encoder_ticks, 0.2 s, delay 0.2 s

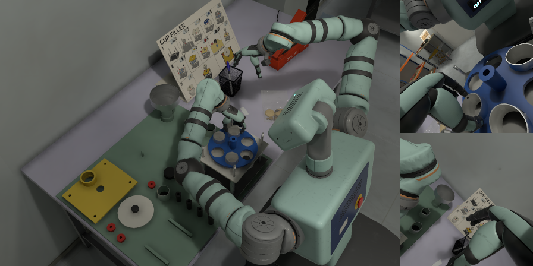R joints 151 93 -104 123 -111 90 -147, 475 -240 1096, 0 0 -100, 100 0 0, 81, tips 13 -10 103, 18 89 104, 3 90 105. L joints 94 10 -48 69 147 -123 -27, 432 -120 917, 1 1 -100, 86 50 1, 26, tips 13 -13 104, 13 -64 105, 5 -38 52. Torso joints 148. Base. Camera -29 643 1993, 40 -49 -78, -78 -62 -1
3762,3101,861,3445,782,3072,376,81,13,-10,103,18,89,104,3,90,105,3121,2165,1500,2832,3720,644,1736,26,13,-13,104,13,-64,105,5,-38,52,148,0,0,2048

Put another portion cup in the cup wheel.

3763,3102,861,3446,782,3073,375,81,13,-10,103,18,89,104,3,90,105,3120,2165,1500,2833,3719,644,1735,39,13,-3,104,13,-75,105,5,-37,57,148,0,0,2048
